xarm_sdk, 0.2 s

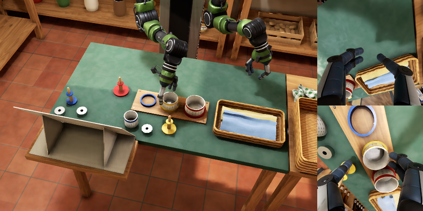R 550 52 97, 0 0 -100, -96 28 0, 86, tips 0 -52 145, 12 51 147, -12 51 147. L 347 440 127, 0 0 -100, 50 86 0, 31, tips 0 25 145, 12 -23 146, -12 -23 147. Base. Camera 1524 223 1187, -63 -13 -76, -22 97 1
right.set_servo_cartesian([550.5, 52.3, 97.3, -180.0, 0.1, -106.5])
right.set_gripper_position(578)
right.move_thumb(0.0, -51.9, 145.1)
right.move_index(11.5, 51.0, 146.6)
right.move_middle(-11.5, 51.0, 146.6)
left.set_servo_cartesian([347.1, 440.4, 126.7, 179.9, 0.1, 149.7])
left.set_gripper_position(207)
left.move_thumb(0.0, 24.5, 145.3)
left.move_index(11.5, -23.2, 146.5)
left.move_middle(-11.5, -23.2, 146.5)
base.move(0.0, 0.0, 0.0)

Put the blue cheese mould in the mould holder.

right.set_servo_cartesian([577.6, 23.2, 106.5, -180.0, 0.0, -110.0])
right.set_gripper_position(583)
right.move_thumb(0.0, -52.6, 145.0)
right.move_index(11.5, 51.8, 146.5)
right.move_middle(-11.5, 51.8, 146.6)
left.set_servo_cartesian([347.2, 440.4, 126.8, 179.8, 0.1, 149.7])
left.set_gripper_position(209)
left.move_thumb(0.0, 24.6, 145.3)
left.move_index(11.5, -23.6, 146.8)
left.move_middle(-11.5, -23.5, 146.4)
base.move(0.0, -0.1, 0.0)
